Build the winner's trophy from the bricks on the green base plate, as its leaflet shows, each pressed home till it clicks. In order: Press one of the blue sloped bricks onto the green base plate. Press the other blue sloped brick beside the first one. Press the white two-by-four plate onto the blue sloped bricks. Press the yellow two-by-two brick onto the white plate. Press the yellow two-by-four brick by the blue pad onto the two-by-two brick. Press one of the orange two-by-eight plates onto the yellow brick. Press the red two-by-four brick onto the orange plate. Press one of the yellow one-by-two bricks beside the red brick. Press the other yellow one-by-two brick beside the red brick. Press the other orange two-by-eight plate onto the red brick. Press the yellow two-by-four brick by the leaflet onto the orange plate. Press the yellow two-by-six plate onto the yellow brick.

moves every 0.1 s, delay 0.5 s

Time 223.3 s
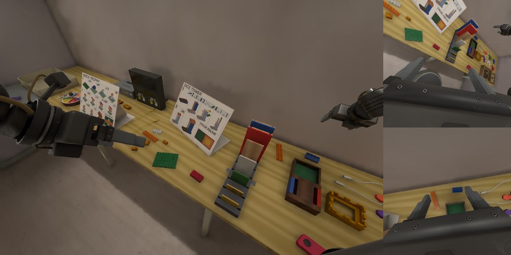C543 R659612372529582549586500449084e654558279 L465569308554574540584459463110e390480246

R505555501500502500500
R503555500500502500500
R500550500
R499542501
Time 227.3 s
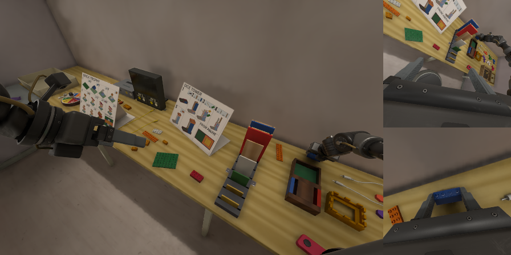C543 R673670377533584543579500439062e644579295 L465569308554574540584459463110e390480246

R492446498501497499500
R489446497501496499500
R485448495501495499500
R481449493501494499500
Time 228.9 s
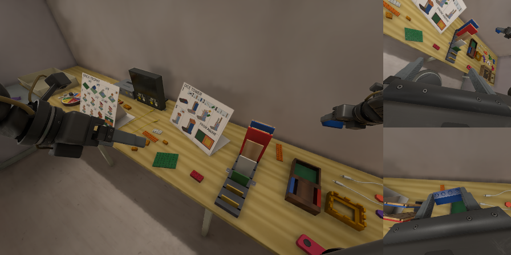C543 R639598362517575563597500474062e658556269 L465569308554574540584459463110e390480246

R490501495e502502496
hold
hold
hold
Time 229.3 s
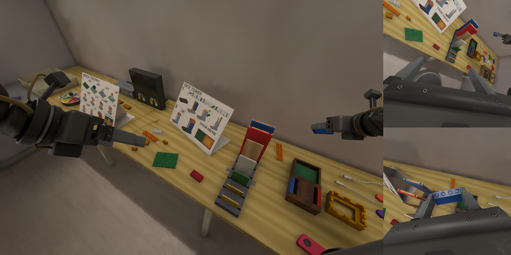C542 R622597351505571570600499493062e659556261 L465569308554574540584459463110e390480246

hold
B500500505
B502500515
B503500527
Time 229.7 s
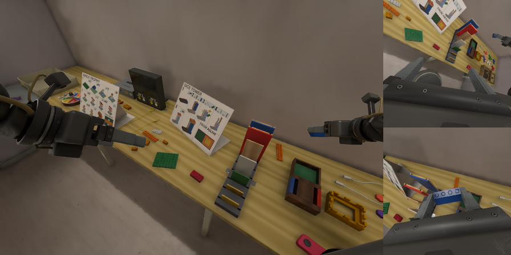C543 R619597349502570571600500498062e660557258 L465569308554574540584459463110e390480246

R498500501 L498500501 B504500538
B505500548
R498499501 B507500557
B507500563
L499500500 B508500569
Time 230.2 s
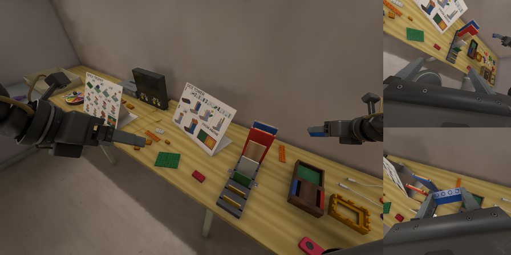C542 R619597349502570571600500498062e660557256 L465569308554574540584460463110e390480247

R499500500 B509501574
B509501577
B509501580
B509501580
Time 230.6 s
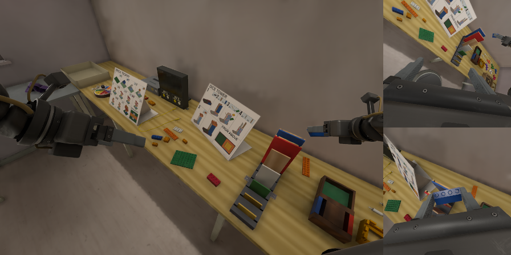C542 R618597350502570571600500498062e661557254 L465569308554574540584459463110e391480248

B509501577
B508501574
B507501569
B507501563
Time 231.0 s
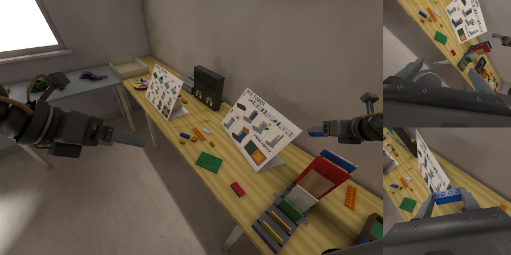C543 R618598350502570571600500498062e661557253 L465569308554574540584459463110e391480248

B507501556
B505500546
R501500499 B504500538
B503500527
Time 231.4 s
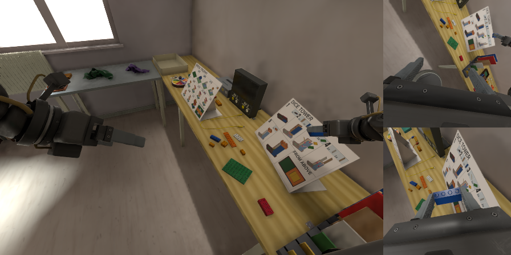C543 R618597350502570571600500498062e661557254 L465569308554574540583459463110e391480248

B502500516
R502500498 L502500499
hold
hold
